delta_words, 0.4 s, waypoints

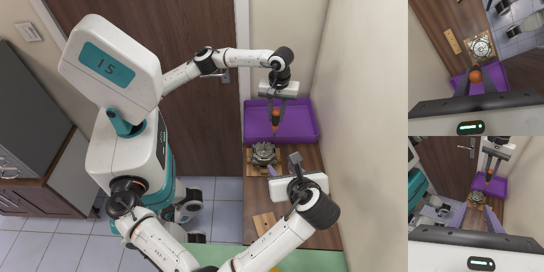R 126 646 408, -7 63 77, 100 0 8, 50. L 166 730 687, 0 100 0, -94 0 33, 30. Base. Camera 970, -11 75 65, 99 15 0

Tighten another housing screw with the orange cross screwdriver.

R right 0 tipaway 0 L left 2 ccw 50 close 30 B500500500
